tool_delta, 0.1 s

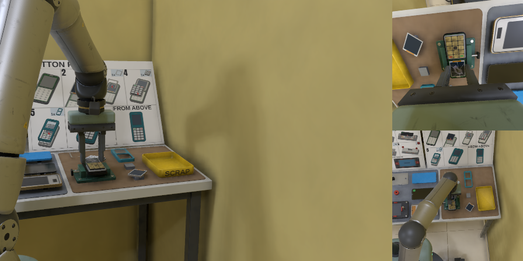R -254 325 1035, 0 100 0, -92 0 -40, 35. Camera 369, 1 23 97, 100 -5 0

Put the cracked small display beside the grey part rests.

R499496487500500500490
